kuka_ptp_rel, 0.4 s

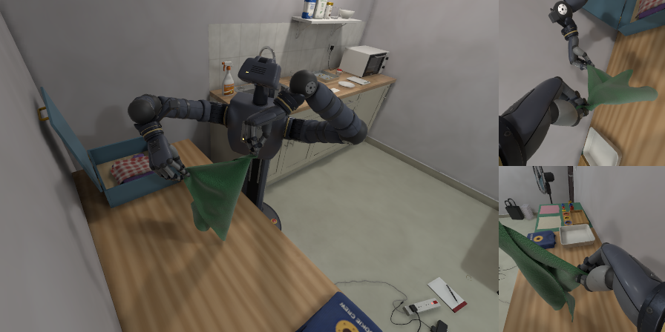R joints 112 37 -87 72 121 -65 24, 616 -96 1201, -22 51 -83, 92 40 0, 0, tips 14 42 124, 22 52 126, 3 50 125, -13 47 121, -27 49 110. L joints 124 34 -78 79 109 -79 -23, 552 103 1303, 37 7 -93, -33 94 -6, 0, tips 16 -44 123, 22 -53 127, 3 -45 125, -13 -47 122, -28 -49 109. Torso joints 641. Base. Camera 1109 212 1690, -77 -17 -62, -28 96 9

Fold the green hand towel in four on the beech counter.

R: PTP_REL {A1 3.80, A2 -2.09, A3 0.61, A4 -3.42, A5 -1.55, A6 -3.94, A7 2.12}
R: GRIP(0.5)
L: PTP_REL {A1 -3.59, A2 0.92, A3 0.21, A4 -2.87, A5 3.04, A6 -1.76, A7 0.36}
